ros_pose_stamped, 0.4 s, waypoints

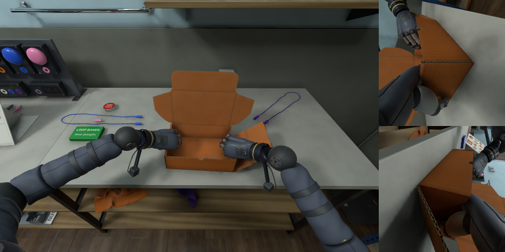R 566 -70 35, 80 13 -59, -17 98 -2, 0, tips 16 40 124, 21 52 126, 5 52 124, -12 50 122, -28 49 109. L 539 165 25, 63 7 -77, -13 99 -1, 8, tips 13 -35 123, 20 -58 124, 4 -58 126, -13 -59 121, -28 -58 109. Base. Head 10 45. Camera 126 14 564, 70 12 -71, 18 -98 0
right_pose: {position: {x: 0.5656, y: -0.0700, z: 0.0353}, orientation: {x: -0.083, y: 0.888, z: 0.030, w: 0.452}}
right_gripper: {position: 0.0000}
right_thumb: {thumb_x: 0.0156, thumb_y: 0.0401, thumb_z: 0.1242}
right_index: {index_x: 0.0211, index_y: 0.0518, index_z: 0.1259}
right_middle: {middle_x: 0.0045, middle_y: 0.0515, middle_z: 0.1244}
right_ring: {ring_x: -0.0120, ring_y: 0.0499, ring_z: 0.1217}
right_little: {little_x: -0.0283, little_y: 0.0493, little_z: 0.1089}
left_pose: {position: {x: 0.5390, y: 0.1647, z: 0.0254}, orientation: {x: -0.061, y: 0.939, z: 0.017, w: 0.338}}
left_gripper: {position: 0.0078}
left_thumb: {thumb_x: 0.0130, thumb_y: -0.0348, thumb_z: 0.1233}
left_index: {index_x: 0.0204, index_y: -0.0576, index_z: 0.1241}
left_middle: {middle_x: 0.0042, middle_y: -0.0576, middle_z: 0.1256}
left_ring: {ring_x: -0.0127, ring_y: -0.0592, ring_z: 0.1209}
left_little: {little_x: -0.0282, little_y: -0.0583, little_z: 0.1094}
base: {forward: 0.0000, left: 0.0000, turn_left: 0.000}
head: {pan: 0.178, tilt: 0.789}

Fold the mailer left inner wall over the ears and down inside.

right_pose: {position: {x: 0.5665, y: -0.0692, z: 0.0285}, orientation: {x: -0.085, y: 0.887, z: 0.034, w: 0.453}}
right_thumb: {thumb_x: 0.0206, thumb_y: 0.0791, thumb_z: 0.1022}
right_index: {index_x: 0.0181, index_y: 0.0217, index_z: 0.1089}
right_middle: {middle_x: 0.0045, middle_y: 0.0465, middle_z: 0.1224}
right_ring: {ring_x: -0.0113, ring_y: 0.0454, ring_z: 0.1198}
right_little: {little_x: -0.0269, little_y: 0.0481, little_z: 0.1087}
left_pose: {position: {x: 0.5406, y: 0.1667, z: 0.0057}, orientation: {x: -0.058, y: 0.939, z: 0.020, w: 0.339}}
left_gripper: {position: 0.0128}
left_thumb: {thumb_x: 0.0152, thumb_y: -0.0338, thumb_z: 0.1225}
left_index: {index_x: 0.0204, index_y: -0.0623, index_z: 0.1240}
left_middle: {middle_x: 0.0040, middle_y: -0.0633, middle_z: 0.1254}
left_ring: {ring_x: -0.0127, ring_y: -0.0640, ring_z: 0.1209}
left_little: {little_x: -0.0283, little_y: -0.0638, little_z: 0.1095}
